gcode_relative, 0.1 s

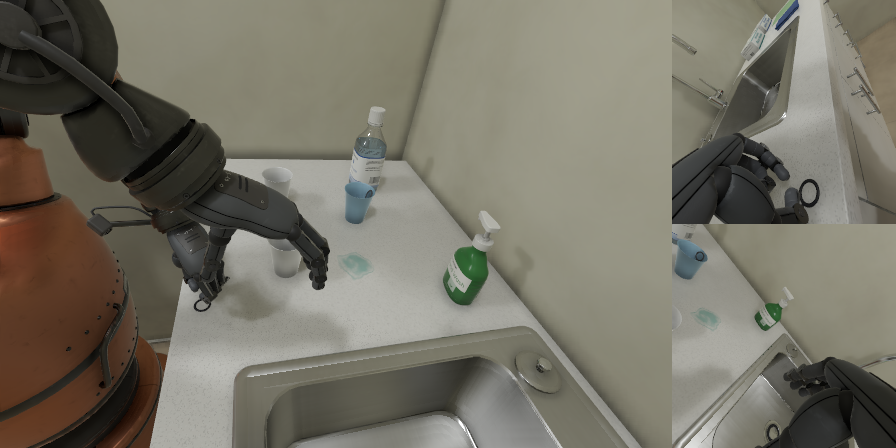R 460 -230 216, 0 0 -100, 100 0 0, 81, tips 13 -10 103, 18 89 104, 3 90 105, -11 90 102. L 368 -96 27, 1 -2 -100, -62 78 -3, 4, tips 15 -27 91, 16 -51 92, 5 -37 62, -8 -34 55. Camera 456 -447 443, 25 75 -61, 97 -22 12

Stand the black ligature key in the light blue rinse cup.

T2 G91 G1 X-0.4 Y-0.7 Z0.4 A0.0 B0.0 C-0.8 S22.7
T2 M100 (thumb) -0.2 -1.3 0.1
T2 M100 (index) 0.2 -2.4 1.0
